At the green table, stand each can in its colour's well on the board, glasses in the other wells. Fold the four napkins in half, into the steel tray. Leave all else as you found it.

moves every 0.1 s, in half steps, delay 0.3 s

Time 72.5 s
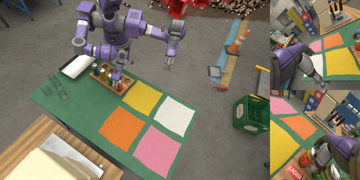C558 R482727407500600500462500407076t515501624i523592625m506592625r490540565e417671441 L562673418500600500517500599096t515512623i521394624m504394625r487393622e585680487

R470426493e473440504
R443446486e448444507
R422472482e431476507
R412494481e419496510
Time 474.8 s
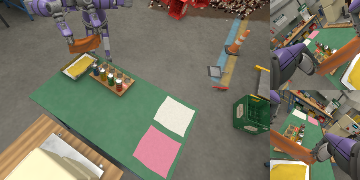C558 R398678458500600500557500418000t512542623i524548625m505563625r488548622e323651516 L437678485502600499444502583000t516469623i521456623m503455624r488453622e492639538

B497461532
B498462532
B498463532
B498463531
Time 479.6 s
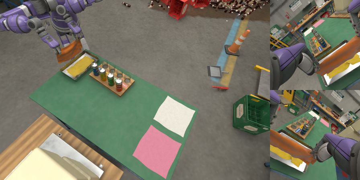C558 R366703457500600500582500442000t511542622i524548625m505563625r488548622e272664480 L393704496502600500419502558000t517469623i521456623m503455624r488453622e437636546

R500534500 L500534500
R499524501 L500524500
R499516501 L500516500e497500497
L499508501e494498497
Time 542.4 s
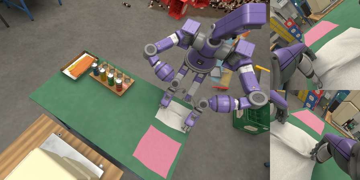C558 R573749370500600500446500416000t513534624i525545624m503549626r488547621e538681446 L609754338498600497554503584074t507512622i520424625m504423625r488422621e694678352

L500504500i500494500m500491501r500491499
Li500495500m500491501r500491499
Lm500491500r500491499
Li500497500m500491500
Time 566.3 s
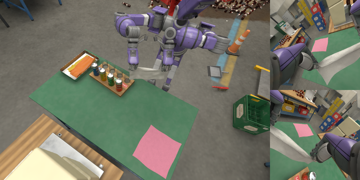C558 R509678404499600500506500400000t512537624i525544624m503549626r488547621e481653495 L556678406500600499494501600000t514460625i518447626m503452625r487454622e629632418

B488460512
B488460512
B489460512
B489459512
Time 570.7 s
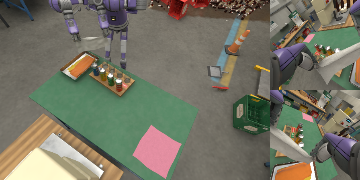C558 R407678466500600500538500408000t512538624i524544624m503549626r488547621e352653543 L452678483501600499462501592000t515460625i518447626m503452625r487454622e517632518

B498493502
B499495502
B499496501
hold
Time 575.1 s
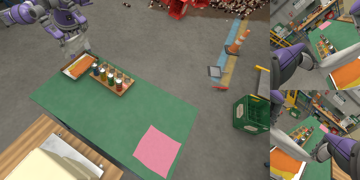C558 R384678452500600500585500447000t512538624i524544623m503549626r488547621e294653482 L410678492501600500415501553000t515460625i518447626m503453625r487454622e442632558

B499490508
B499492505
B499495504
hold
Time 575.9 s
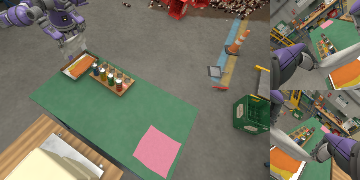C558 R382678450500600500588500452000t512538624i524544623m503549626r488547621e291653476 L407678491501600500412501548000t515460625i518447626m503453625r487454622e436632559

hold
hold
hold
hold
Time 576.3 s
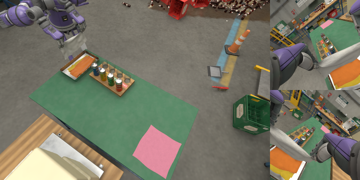C558 R383678450500600500588500452000t512538624i524544623m503549626r488547621e291653476 L407678491501600500413501548000t515460625i518447626m503453625r487454622e436632559

hold
hold
hold
hold
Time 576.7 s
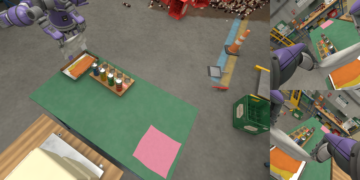C558 R383678450500600500588500452000t512538624i524544623m503549626r488547621e291653476 L407678491501600500412501548000t515460625i518447626m503453625r487454622e436632559

hold
hold
R494504503 L494504503
R487508507 L487508507
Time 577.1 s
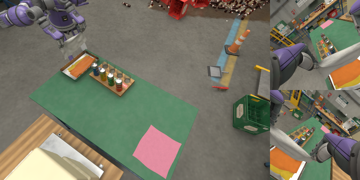C558 R383678450500600500588500452000t512538624i524544623m503549626r488547621e291653476 L407678491501600500412501548000t515460625i518447626m503453625r487454622e436632559

R479512510 L482514510e492488500
R476516513 L476516513e487480501
R470520516 L470518516e487488496
R466524517 L466522517e489496492
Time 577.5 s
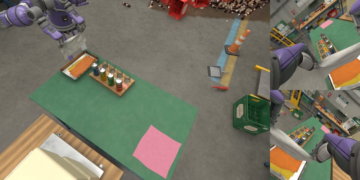C558 R381679451500600500588500452000t512538624i524544623m503549626r488547621e290653476 L405679492501600500412501548000t515460625i518447626m503453625r487454622e435632559

R465524519 L466524517
R463524520 L465524519500502500500
R465522519 L465524519
R465524519500502500500 L466524517
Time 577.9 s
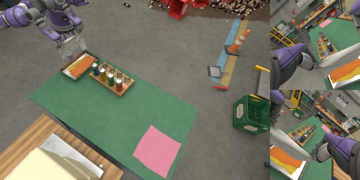C558 R374684455500600499588500452000t512538624i524544623m503549626r488547621e283656477 L399684495501600500413501548000t515460625i518447626m503453625r487454622e433630558

R465524519 L466524517
R466526517 L466526517
R468528516 L468528516
R470532516501500501500 L472530514500502500500
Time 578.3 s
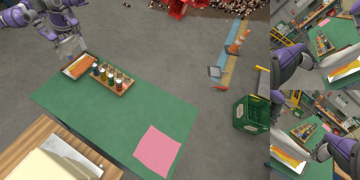C558 R366689459500600499587499451000t512538624i524544623m503549626r488547621e274659480 L391689499501600499413501549000t515460625i518447626m503453625r487454622e430630555

R473534516 L475534514
R475536514 L476538513
R477538511 L477540511e484510482
R480542509 L482542510
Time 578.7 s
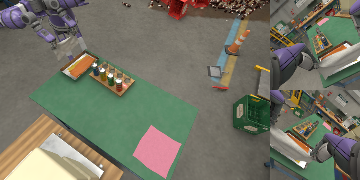C558 R360695463500600499587500451000t512538624i524544623m503549626r488547621e266662483 L384695503501600499413501550000t515460625i518447626m503453625r487454622e427632551

R484544507 L486542509
R490546507 L487544507
R492546506 L490546504
R493546504 L494546503
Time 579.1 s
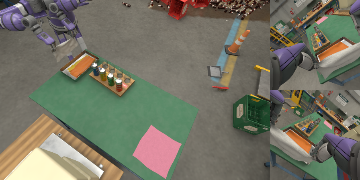C558 R355704465500600499587500451000t512538624i524544623m503549626r488547621e260665487 L380704505501600499413501550000t515460625i518447626m503453625r487454622e424635547

R494546503 L496546504
R496546501 L496546504
R496540501 L496540501e490518487
R497532503 L497532500
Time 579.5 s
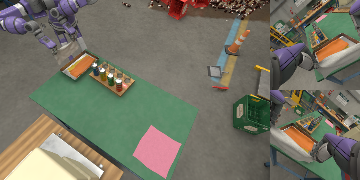C558 R353714466500600499587500451000t512538624i524544623m503549626r488547621e258668488 L378714506501600500413501550000t515460625i518447626m503453625r487454622e422641543

R497524503 L497524503
R499516501 L499516501
L500508500
R500502500
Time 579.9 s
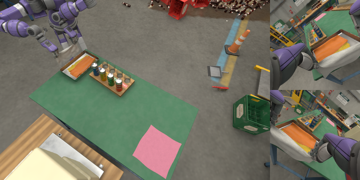C558 R352722467500600500587500451000t512538624i524544623m503549626r488547621e257670489 L377722507501600500413501550000t515460625i518447626m503453625r487454622e421645540

hold
hold
hold
hold
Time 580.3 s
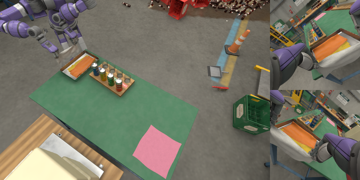C558 R352723467500600499587500451000t512538624i524544623m503549626r488547621e257671489 L377724507501600500413501550000t515460625i518447626m503453625r487454622e420646540

hold
hold
hold
hold
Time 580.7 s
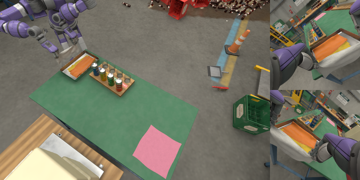C558 R352723467500600500587500451000t512538624i524544623m503549626r488547621e257671489 L377724507501600500413501550000t515460625i518447626m503453625r487454622e420646540

hold
R503502497 L504502499
R508504494e506496494 L508504494
R513506493499502499500e514496491 L513506493
R516506490 L517506491499500499500
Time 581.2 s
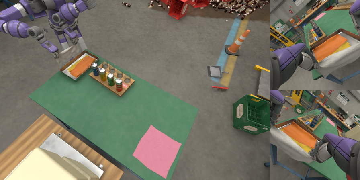C558 R352723467500600499587500451000t512538624i524544623m503549626r488547621e257671489 L377724507501600500413501550000t515460625i518447626m503453625r487454622e420646540

R520510489 L520508489
R521510487 L521510487
R523508486500500497500 L523510486
R523508486 L523510486499500499500
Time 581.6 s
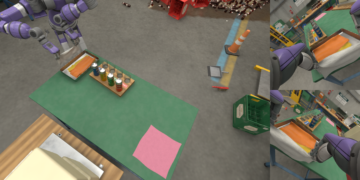C558 R355725465500600499587499450000t512538624i524544623m503549626r488547621e259670488 L380725505502600499413502550000t515460625i518447626m503453625r487454622e422647540

R523510486497500497500 L523510486499500496500
R523510486496500496500 L523510486497500494500
R523510486 L523508486
R523510486497500494500 L521508487497500497500
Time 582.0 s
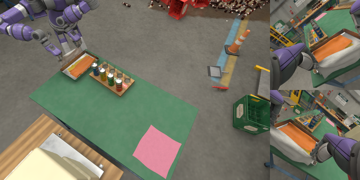C558 R360727462502600499587498450000t512538624i524544623m503549626r488547621e263672485 L385727502503600499413503550000t515460625i518447626m503453625r487454622e425648542

R523510486497500494500 L524510487496500496500
R521510487497500494500 L523510486497500494500e500500500
R523508486496500496500 L523510486497500494500e501496501
R523508486496500496500 L521510487
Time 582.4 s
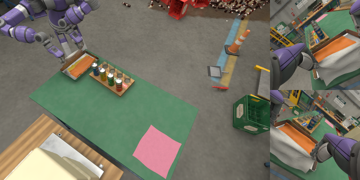C558 R365729459505600497586494450000t512538624i524544623m503549626r488547621e267673483 L390729499505600497414506550000t515460625i518447626m503453625r487454622e426649542

R524510487 L523510486496500496500
R521512487499500496500 L523512486497500494500e510520501
R521512487497500494500 L521512487497500494500e514530503
R520514486496500496500 L520514489e511524503
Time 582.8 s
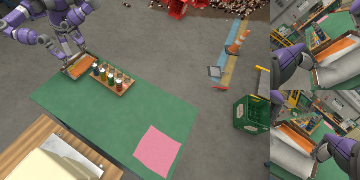C558 R370731456508599494586490450000t512538624i524544623m503549626r488547621e271675481 L395731496509599495414510550000t515460625i518447626m503453625r487454622e427650543

R521514487496500496500 L521514487496500496500e508516503
R521514487497500494500 L521514487496500496500
R520516489497500494500 L520516489496500496500e507524501
R520518489497500494500 L520518489497500494500e513534504
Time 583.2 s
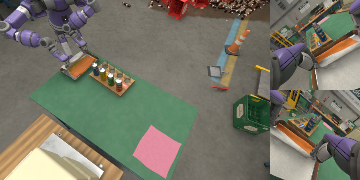C558 R375734452511599492586486451000t512538624i524544623m503549626r488547621e275677480 L400734493512599493414514550000t515460625i518447626m503453625r487454622e429654543

R518518490496500496500 L520516489497500494500e508528503
R520516489496500496500 L520516489e504518501
R518516487 L520518489497500497500e506524503
R518516487499500496500 L520518489496500496500e513534507
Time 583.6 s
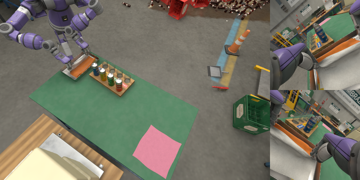C558 R380737450515598490585482451000t512538624i524544623m503549626r488547621e278680479 L405738490516598490415519549000t515460625i518447626m503453625r487454622e431659544

R520518489497500494500 L520518489496500496500
R518518490 L520516489499500496500
R516512490497500497500 L517512489499500496500
R514512491497500497500 L514512491497500497500
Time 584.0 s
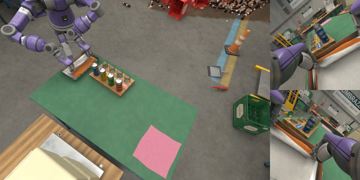C558 R384741447518598488585479451000t512538624i524544623m503549626r488547621e282682478 L409742487519598488415522549000t515460625i518447626m503453625r487454622e433665545

R511508494 L508508494
R507504496499500499500 L506506497499500499500e504514504
R503502497 Le504514504
hold
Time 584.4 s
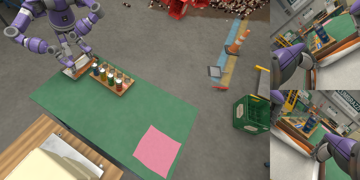C558 R387744445520597487584476452000t512538624i524544623m503549626r488547621e285685478 L412744485521597487416525548000t515460625i518447626m503453625r487454622e433668545

L500500500
hold
Lt502476490r500499500
Rt505515495i496497499m501497498r500504501 Lt502484493i502511496m501500498r500495500
Rt504502498i497509501m501507499r500508500 Lt501499498i502497500m500491500r500489501
Rt503493500i498518502m501513500r499519502 Lt500510499i502487500m500483501r500488500
Rt504491501i499519502m501514500r500515501 Lt499512500i501489499m501485501r500486500
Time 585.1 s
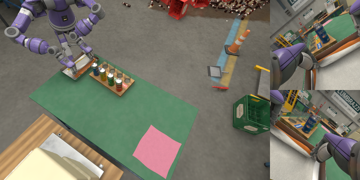C558 R388744445520597486584476452000t512538624i524544623m503549626r488547621e286686478 L413745485521597486416525548000t515460625i518447626m503453625r487453622e434670545

Rt502490501i499516500r500509499 Lt499512501i501491499
Rt501496501i499506500m500504500 Lt500505500i501497499
Lt500501500i500499500
Ri500498500r500501500 Li500501500
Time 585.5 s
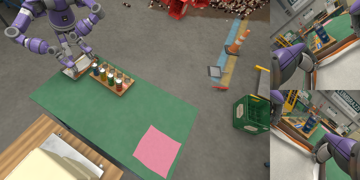C558 R388744445520597486584476452012t515533624i522559625m504561625r487563623e286686478 L413745485521597486416525548013t515466624i521438626m503438626r487441622e434670545

hold
Lm500501500
hold
L500498500
R500492500 L500492500
R500482500501500501500 L501484499
R500472500 L501474499501500501500
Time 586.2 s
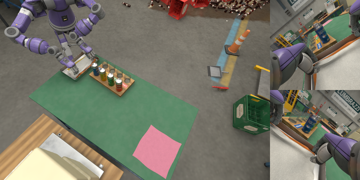C558 R388744445520597486584476452020t515529625i521564625m504565625r487565621e286686478 L413745485521597486416525548020t515471624i521436625m504436626r487435622e434670545

R500468500501500501500e499474496 L500466500
R500460500501500501500 L499458501501500504500
R499452499503500503500 L499454501
R496452501501500504500 L497452503503498503500
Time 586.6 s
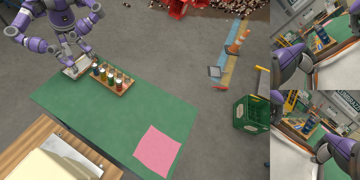C558 R388741445520597487584476452020t515529625i521564625m504565625r487565621e286684477 L413741485521597487416525549020t515471624i521436625m504436626r487435622e434668546

R494452506501500504500 L494452503503500503500e503466506
R490452507503500506500 L490452504503500506500
R486454509504500507500 L486454509504500507500
R483454509506500508500 L484454510504500507500
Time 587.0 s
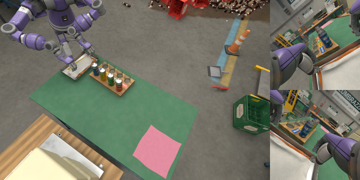C558 R388731445518598488585478452020t515529625i521564625m504565625r487565621e285678476 L413732485519597488415522548020t515471624i521436625m504436626r487435622e436662548

R483458511507500507500 L483456511504500507500
R483456511506500506500 L482456510506500508500
R482458510504500507500 L482458510507500507500e496470504
R486464509504500507500 L484464510506500506500
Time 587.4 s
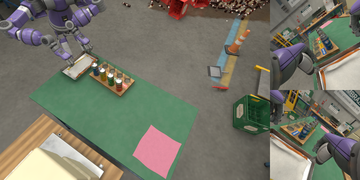C558 R384721447513599491586484451020t515529625i521564625m504565625r487565621e283672476 L410722487514599490415517549020t515471624i521436625m504436626r487435622e437656549

R489468506503500506500 L487468507503500506500
R492478506503500506500 L492478506
R493486504 L496484504501500501500
R497494503 L499494501501500501500
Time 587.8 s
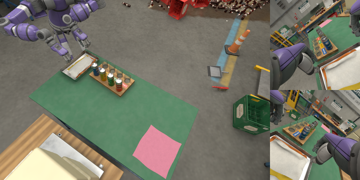C558 R381712449509599494586490450020t515529625i521564625m504565625r487565621e281668477 L406712489509599494414511550020t515471624i521436625m504436626r487435622e437650551

hold
hold
L500500500
Rt500497500i500503500m500502500r500502500 Lt500503500i500497500m500497500r500497500
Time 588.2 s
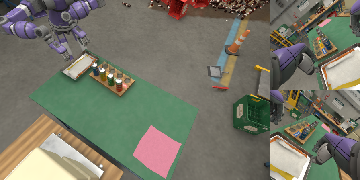C558 R379709450506600495586492450020t515529625i521564625m504565625r487565621e281666477 L404709490507600495414509550020t515471624i521436625m504436626r487435622e437649551

R511496503501504501500t500492500i500508500m500508500r500508500 L516496501500504500500t500508500i500491500m500491500r500492500
R525492508501508501500t500487500i500514500m500513500r500512500 L534492503501508501500t500513500i500486500m500486500r501488500
R542486517501512501500t500488500i500512500m500512500r500512500 L555488504501512501500t500512500i500488500m500488500r500488500
R551484522501516501500r500508500e552480490 L571484503501518501500
R555482524501520501500i500503500 L578482504503520503500
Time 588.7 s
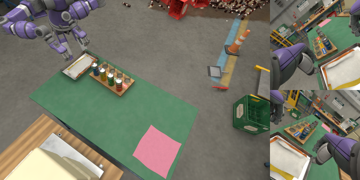C558 R380709450506600496586493449026t515526625i521567625m504567625r487567621e282666477 L405709490507600496414508551026t515474624i521433625m504433626r487432622e438649553

R557482522501520501500 L579482505503518503500
R555484524501518501500 L576482505501518501500e536498564
R555482524501518501500 L578482504501518501500e531498562
R557482522501518501500e538486501 L578482504501518501500e526502559
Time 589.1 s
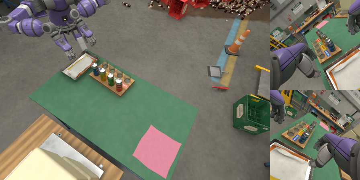C558 R390705455504600497580495440049t515515625i521579625m504579625r487579621e293662474 L419706491505600497421506561049t515485624i521421625m504421626r487420622e447649564

R557486522503518503500e571488505 L579484505503518503500e523508556
R557482522503520503500 L579482505503518503500e520510551
R555480524501518501500 L575480504501518501500e514506542
R545486520501516501500 L564484504500516500500e510504532
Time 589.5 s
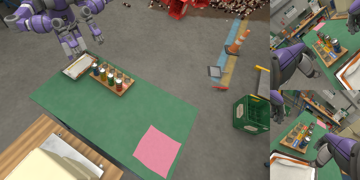C558 R402702459503600498571496429050t515515625i521579625m504579625r487580621e307659474 L436702492503600498430504571049t515485624i521421625m504421626r487420622e454649577

R538486515501514501500 L554486503500514500500
R530490513500510500500 L541492501501510501500
R521494510500506500500 L531494503501508501500
R510498504 L516496501
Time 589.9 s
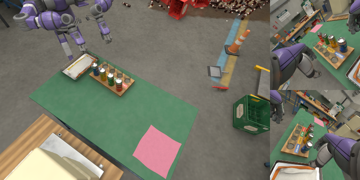C558 R413698464501600499560499420050t515515625i521579625m504579625r487580621e322656477 L452698493501600499439502580049t515485624i521421625m504421626r487420622e457650586

R504498501500502500500
R500500500
hold
hold
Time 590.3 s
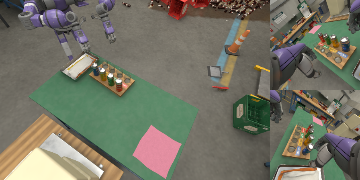C558 R418697466501600500556499417050t515515625i521579625m504579625r487580621e328654479 L459697493500600499445501583049t515485624i521421625m504421626r487420622e458651589

B500502499
B500504497
B501507494
B502510492
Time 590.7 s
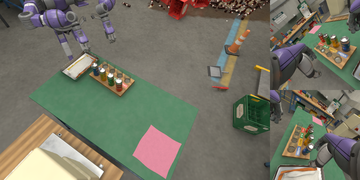C558 R418696466501600500555499417050t515515625i521579625m504579625r487580621e329654479 L459697493500600499444501583049t515485624i521421625m504421626r487420622e458651589

B502513490
B502515489
B502518486
B502520484
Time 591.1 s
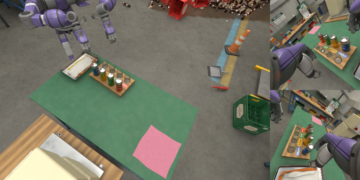C558 R419696466501600500554499416050t515515625i521579625m504579625r487580621e329654480 L460696492501600499446501584049t515485624i521421625m504421626r487420622e461651588

B503522482
B503525481
L501500499 B503527479
B504529477
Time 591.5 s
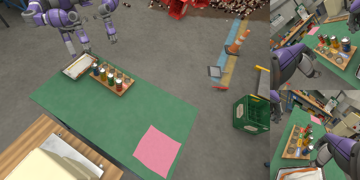C558 R421696466501600500550499413050t515515625i521579625m504579625r487580621e332654484 L462696491501600499450501587049t515485624i521421625m504421626r487420622e467651586

B505531475
B505533474
B504534474
B504535473
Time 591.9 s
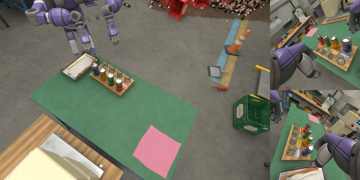C558 R423696466501600499544499410050t515515625i521579625m504579625r487580621e335654489 L467696488501600499456501590049t515485624i521421625m504421626r487420622e477651583

B505537471
B506538470
B506538470
B506539469
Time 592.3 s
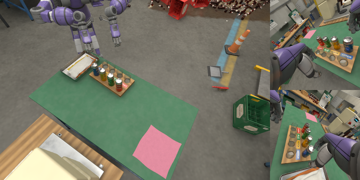C558 R426696466501600499537499407050t515515625i521579625m504579625r487580621e341654496 L471696484500600499463501593049t515485624i521421625m504421626r487420622e490651578

B505539469
B505540469
B505539469
B506539470
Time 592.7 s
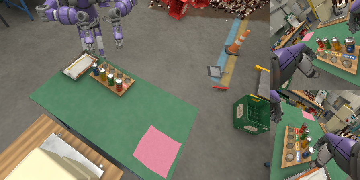C558 R430697465501600499528499404050t515515625i521579625m504579625r487580621e347654503 L476696478500600499472501596049t515485624i521421625m504421626r487420622e503651571

B506538470
B505538470
B505537471
B505536472
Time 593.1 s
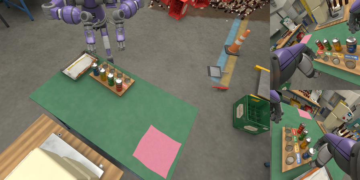C558 R433696464501600499519499402050t515515625i521579625m504579625r487580621e355654510 L481696473500600499481501598049t515485624i521421625m504421626r487420622e516651562

B505535472
B505534473
B504532475
B504530477
